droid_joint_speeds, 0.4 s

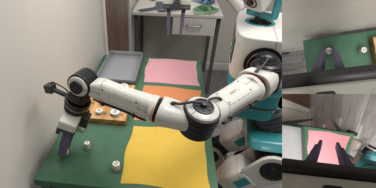R joints 122 53 -98 104 -63 99 -48, 414 -236 998, -1 9 -100, -98 -18 0, 50. L joints 87 62 -77 66 -101 80 14, 598 521 878, 34 6 -94, 17 -98 0, 23. Torso joints 253. Base. Camera 200 1015 1468, 25 -80 -55, -95 -30 0

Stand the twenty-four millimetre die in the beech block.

[0.00, 0.00, 0.00, 0.00, 0.00, 0.00, 0.00, 0.61, 0.15, -0.05, 0.04, -0.04, -0.02, 0.18, -0.01, 0.86, 0.000, 0.000, 0.000, 0.000]
